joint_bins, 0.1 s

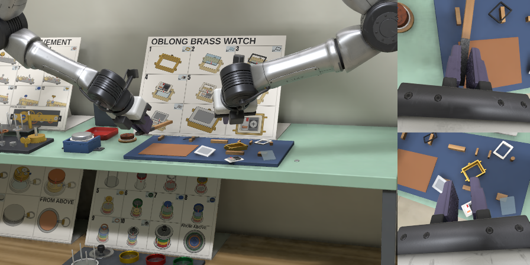R joints 14 44 -103 120 127 68 95, 193 -116 969, 75 33 -57, 40 -92 0, 21. L joints 21 43 -103 113 143 66 102, 244 140 921, 69 -21 -69, -24 -97 5, 12. Torso joints 613. Base. Camera -1285 -562 1331, 91 33 -25, 33 -94 -5

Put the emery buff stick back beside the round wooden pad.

128 128 128 128 128 128 128 57 123 124 134 127 131 138 133 0 128 128 128 128
